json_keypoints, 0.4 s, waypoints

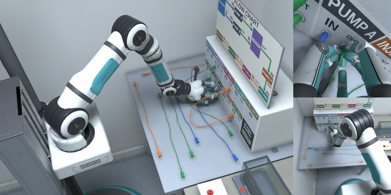R 713 173 53, 88 -7 -48, -22 -94 -27, 8, tips 0 -12 144, 13 -4 144, 6 9 144, -6 10 144, -11 -5 144. Camera 163 -771 1170, 16 68 -72, 94 -33 -10
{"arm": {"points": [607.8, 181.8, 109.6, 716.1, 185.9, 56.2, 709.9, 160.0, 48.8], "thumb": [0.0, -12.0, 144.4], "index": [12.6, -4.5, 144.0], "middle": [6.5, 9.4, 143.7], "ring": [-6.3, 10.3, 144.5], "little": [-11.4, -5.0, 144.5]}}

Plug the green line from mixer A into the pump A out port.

{"arm": {"points": [599.1, 182.8, 77.1, 717.3, 182.6, 54.3, 714.4, 163.7, 48.2], "thumb": [0.0, -1.0, 137.8], "index": [-4.6, 1.2, 132.0], "middle": [-3.7, -4.5, 132.9], "ring": [3.7, -5.3, 133.2], "little": [5.8, 1.6, 133.2]}}
